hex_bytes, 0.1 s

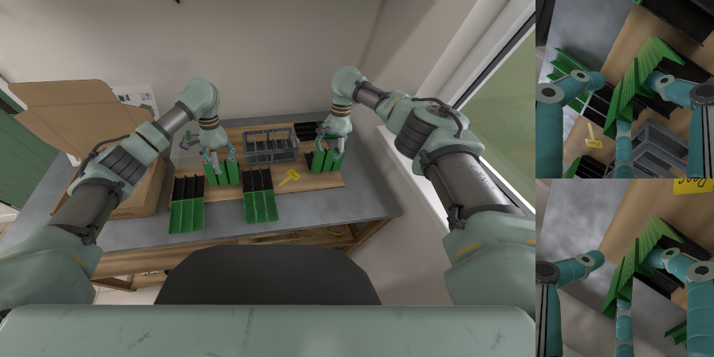R 236 534 499, 3 97 -24, -13 25 96, 50, tips 0 -33 146, 29 16 147, -29 16 147. L -169 534 438, 3 97 -24, -92 12 37, 49, tips 0 34 147, 27 -16 146, -28 -17 147. Base. Head 0 54. Camera 678, 0 81 58, 100 0 0

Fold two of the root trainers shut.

7FF8CA7C168A80681D8738007C38008368218007C581C8007688567C674B6C9810A2E80081A8018127F68097F37F3800800800800800800
